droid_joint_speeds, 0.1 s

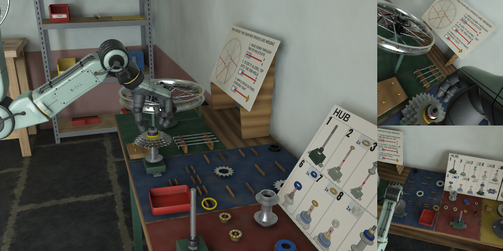R joints -2 -8 130 16 -87 -22, 467 87 154, 0 1 -100, 88 47 0, 56, tips 19 19 149, 31 94 150, 8 94 150, -13 49 80. Torso joints 753. Base. Camera 402 -979 586, 15 91 -38, 99 -16 -1

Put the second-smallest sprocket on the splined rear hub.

[0.28, 0.43, -0.32, 0.20, -0.18, -0.27, 0.51, 0.000, 0.000, 0.000, 0.000, 0.000, 0.000, 0.000, 0.000, 0.000, 0.000, 0.000, 0.000, 0.000, 0.000, 0.000, 0.00]
